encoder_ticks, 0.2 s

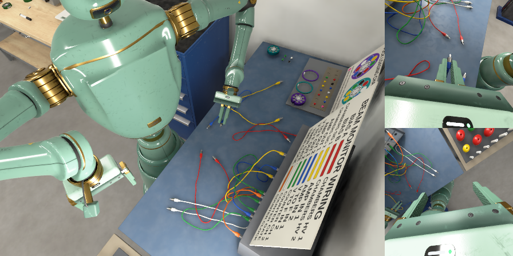R joints 120 48 -100 109 -109 115 -159, 419 -223 406, 0 0 -100, 0 -100 0, 110. L joints -49 80 -11 126 -36 3 -112, 229 266 85, 41 -63 -65, -84 -55 1, 11. Torso joints 429. Base. Camera 749 -115 993, -52 23 -82, 55 83 -11
3410,2599,907,3284,813,3353,242,110,1490,2960,1919,3478,1644,2081,772,11,429,0,0,2048

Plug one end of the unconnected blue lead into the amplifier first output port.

3410,2599,907,3284,813,3353,242,110,1512,2967,1906,3513,1719,1955,841,0,429,0,0,2048
